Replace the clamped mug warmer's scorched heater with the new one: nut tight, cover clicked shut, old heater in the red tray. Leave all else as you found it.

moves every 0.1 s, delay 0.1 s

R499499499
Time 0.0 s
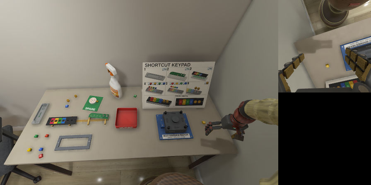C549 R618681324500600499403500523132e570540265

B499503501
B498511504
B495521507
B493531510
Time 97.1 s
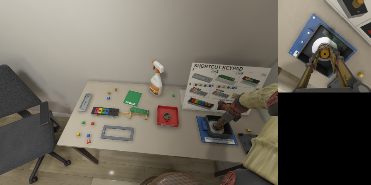C550 R641703351500600500576500565037e593560292

R499498499500440499500
R499498499499440499500
R499498499499440499500
R499498499500440500500
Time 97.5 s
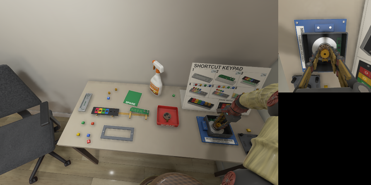C550 R641703350500600500497500600037e593560292

R499498499500440500500
R499498499500440499500
R499498500500440499500
R499498500500440499500
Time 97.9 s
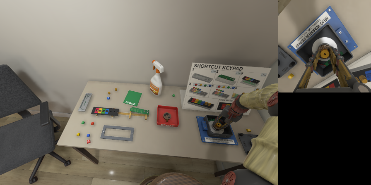C550 R641703350500600500420500560037e593560292

R499498499499440499500
R499498499499441499479
R499498499500450500500
R499499499500463500500
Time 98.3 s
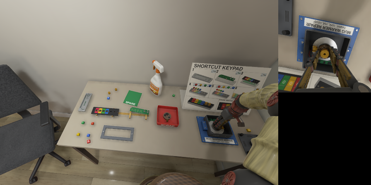C550 R641703351500600500402500478037e593560292

R499499499500480500500
R499498500500493500500
R498498499
hold
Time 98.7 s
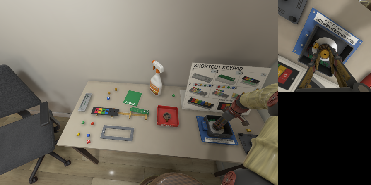C550 R641703350500600500411500454028e593560292

hold
hold
R498498499500517500500
R498498499500534500500
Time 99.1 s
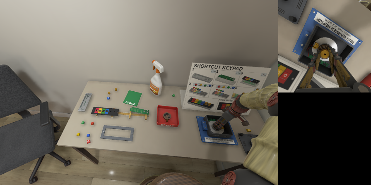C550 R641703350500600500410500456027e593560292

R498498499500548500500
R498498500500557500500
R498498500501560501500
R498498500501560501500
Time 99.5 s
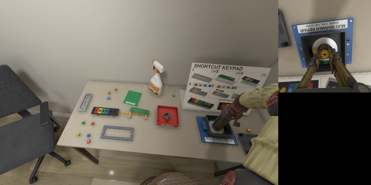C550 R641703350500600500404500528027e593560293

R499498500501560501500
R499498500501560501500
R499498500501561501500
R499498500501561501500
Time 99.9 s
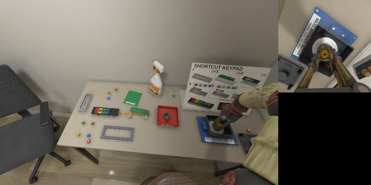C550 R641703350500600499461501592027e593560293

R500498499502560500500
R500498499502560500500
R500498499501560500500
R500498499501560500500
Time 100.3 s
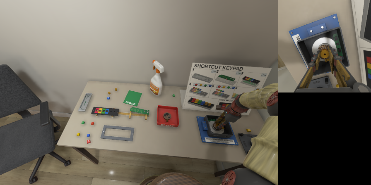C550 R641703350499600499548501588027e593560292

R500498499501560499500
R500498498501561499500
R500498498501561500500
R500498498500558500510
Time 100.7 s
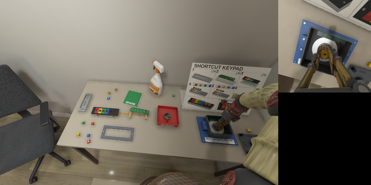C550 R641703351499600500598501518027e593560292

R499498498500549500509
R499498498500535500500
R499498498500507500500
R499498498500479500500
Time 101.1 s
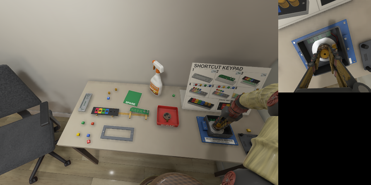C550 R641703350500600500590500457030e593560292

R499498499500459499500
R499499499500448499500
R498499499499444499500
R499498499499444500500
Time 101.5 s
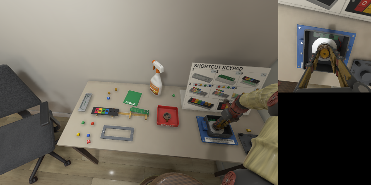C550 R641704350500600500598500519036e593560292

R499498500500444500500
R499498499500444500500
R499498499500444499500
R499498499500444499500
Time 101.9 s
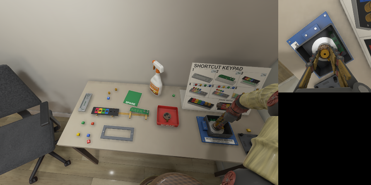C550 R641703350500600500552500585036e593560292

R498498499500444499500
R499498499500443500500
R499498499499443500500
R499499499499444499500
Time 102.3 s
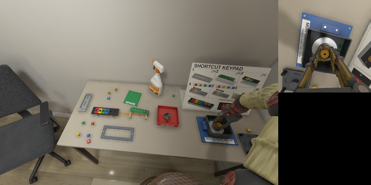C550 R641703350500600500471500596036e593560292

R499499500500444499500
R499498499500444500500
R499498499500444500500
R499498499500444499500
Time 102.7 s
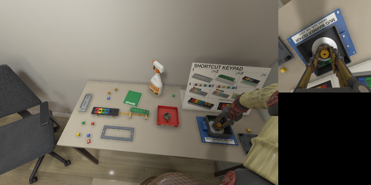C550 R641703350500600500415500552036e593560292

R499498499500444499500
R499498499500444499500
R499498500500444499500
R499498499500444499500
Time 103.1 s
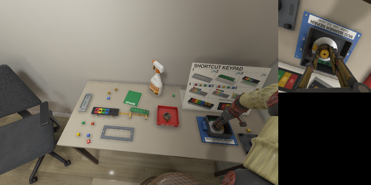C550 R641703350500600500407500462036e593560292

R499498499500444500500
R499498499499444500500
R499498500500444499500
R498499500500445499480
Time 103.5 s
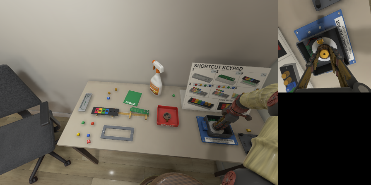C550 R641703351500600500466500406036e593560293

R498498499500455499500
R499498499500467500500
R499498499500482500500
hold
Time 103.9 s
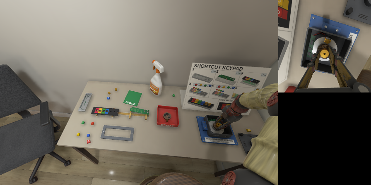C550 R641703351500600500525500403028e593560292

hold
hold
hold
R499498498500514500500
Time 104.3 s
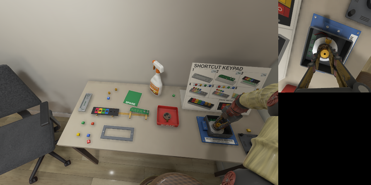C550 R641703351500600500527500404027e593560292

R499498498500530500500
R499498498500543500500
R499498498500552500500
R499498498500556501500
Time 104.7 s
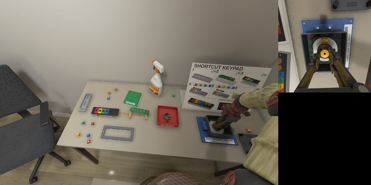C550 R641703350500600500489500401027e593560292

R499498498501557501500
R499498498501557500500
R499498498500557500500
R499499498501558500500
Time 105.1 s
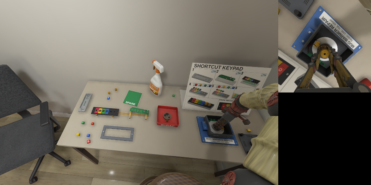C550 R641703350500600500414500448027e593560292

R498498500500491500500
hold
hold
hold
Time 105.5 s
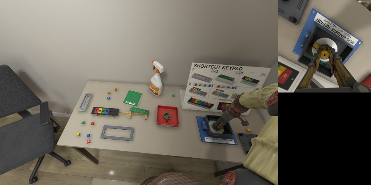C549 R641703351500600500413500450026e593560293

hold
R498498501500508500500
R498498502500515500500
R498498502500512501500
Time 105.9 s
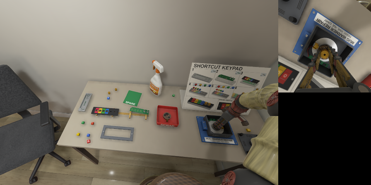C549 R641704351500600500411500453026e593560293

hold
hold
R498498502501510501500
R498498502501517501500
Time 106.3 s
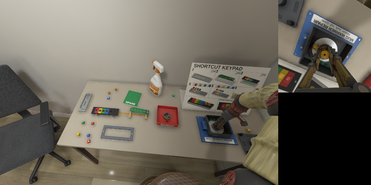C549 R641703351500600499407500463026e593560293

R498498502501513501500
hold
hold
R499498499500500500500
hold
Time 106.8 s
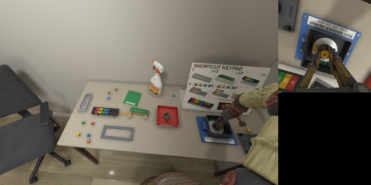C549 R641703351500600499403500475026e593560293

hold
hold
R499498499500500500513
hold
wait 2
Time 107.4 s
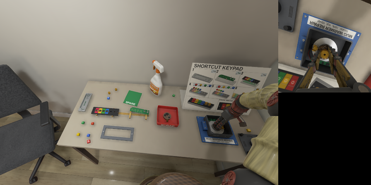C550 R641703350500600499403500475026e593560292

hold
hold
hold
hold
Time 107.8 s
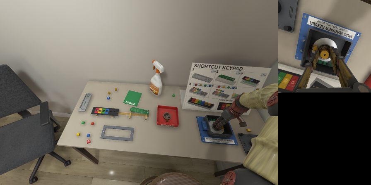C550 R641703350500600499403500475039e593560292

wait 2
R498487501501502500500
R499475501501504500500
R506471496501505500500
R515476489500505500525
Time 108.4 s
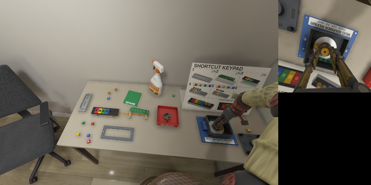C550 R641697350500600500402500479039e591558290

R530486481500506500500
R542494475500507500500
R549499470500508500500
R550499469500508500500
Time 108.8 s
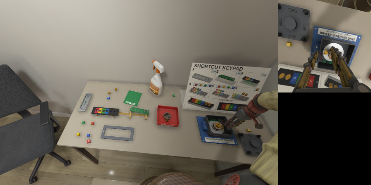C550 R656692342500600501401500488049e596556286

R550499468500509500500
R549498468500509499500
R548499469499508499500
R545501472499508499500
